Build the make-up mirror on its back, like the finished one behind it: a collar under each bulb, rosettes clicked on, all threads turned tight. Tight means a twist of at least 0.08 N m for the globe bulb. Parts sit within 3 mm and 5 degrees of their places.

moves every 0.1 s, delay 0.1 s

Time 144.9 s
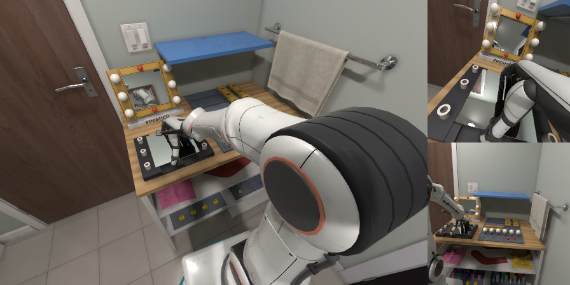C545 R453637379463593501467486593136t523467665i530663667m506667666r482669661l461656640e529532268 E480545

R502501500499499500500
R502500500499499499500
R501501500t496502501i500499500m501498501r501494502l499501500
Rt498501500m500499500r500498501l499500500
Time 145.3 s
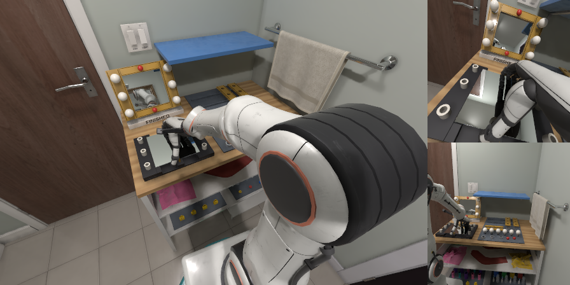C545 R453637379464593499466488593136t524467665i530663668m506667666r482669661l461656640e529532269 E480545

R502500499t499500500i500501500m500501500r500501499l500501500
Rt499499499i499502499m500502499r500502499
R502500498i499501500m500500499r500500499l500501499
Rt496499499i499502499m500501499r500501499l500502499
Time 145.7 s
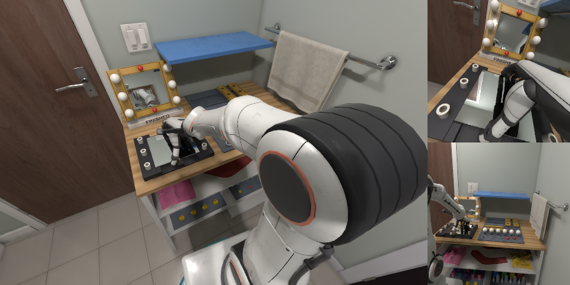C545 R454638379464593499466488593136t526466665i530664667m506669665r482671660l461656639e529532269 E480545

Rt497496498i499504497m500503497r500503497l500504497
Rt497495497i499504495m500502498
Ri499505496r500501499
R501499499t496497498i499505496
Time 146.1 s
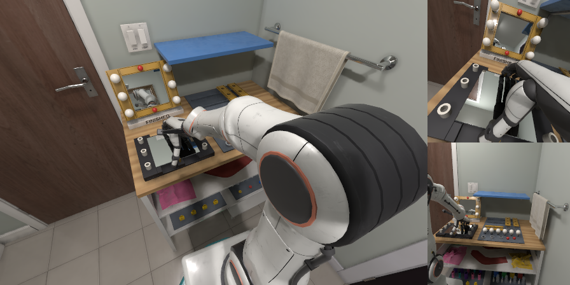C545 R454638379464593499466488593136t525462662i530666664m506671663r482673657l461660636e529532269 E480545

Rt496495497i499507495m500502498r500501499l500502498
R501500499t496496498i499507495r500501499l500505496
Rt496498498i499506496m500503498r500500499l499508493
R500501500499499500500t498501500i500502499m501500500
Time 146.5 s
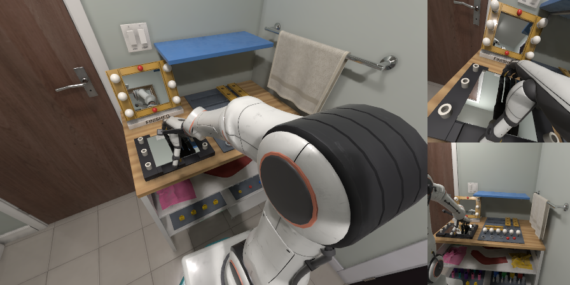C545 R454638379464593499466488593136t522458660i530673659m505672661r482674657l460664633e529532269 E480545

Rt499505503i500497502m500498501
R502500498499500500500t499508505i500495503m500497502
R503501495t499508505i500495503
R503501494t499504502r500499501
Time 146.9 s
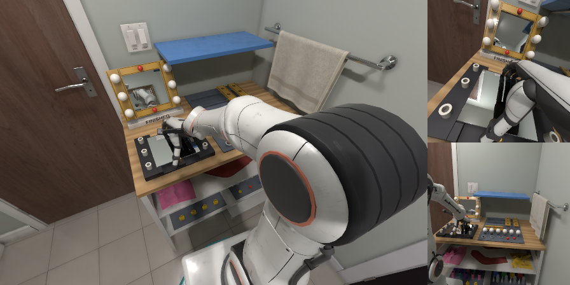C545 R454638378464593498466489593136t522463663i531672660m505671662r482674656l459668629e529532269 E480545

R503500495t499500500i499499501
R502498496t499500499i500499500
R501494497t499500500i500499501r500499500
R501487499t499500500
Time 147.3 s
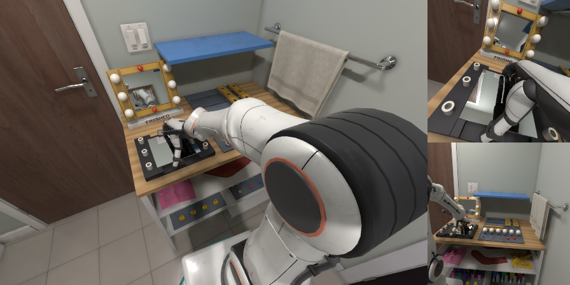C545 R455637376465593497466490593136t522467665i530669662m505670663r482672657l459668629e530532267 E480545

R501482500t499494497i500503499m500501499
R501482499r500501500
R500484499i500502499
R500488499m500501500
